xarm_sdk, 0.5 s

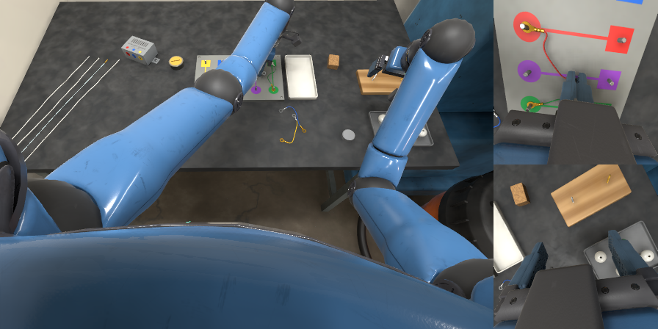R 628 -291 146, 51 -7 -86, -14 -99 0, 94. L 699 82 27, -2 21 -98, 99 13 0, 4. Camera 86 10 642, 40 7 -92, 17 -98 0
right.set_servo_cartesian([627.7, -290.9, 146.2, -179.9, -30.9, -7.9])
right.set_gripper_position(850)
left.set_servo_cartesian([699.1, 81.7, 26.7, 179.9, -11.9, 97.2])
left.set_gripper_position(37)

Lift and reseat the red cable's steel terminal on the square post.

right.set_servo_cartesian([629.1, -290.9, 145.5, -179.9, -30.8, -7.9])
left.set_servo_cartesian([699.3, 81.5, 26.2, 180.0, -12.0, 96.7])
left.set_gripper_position(127)
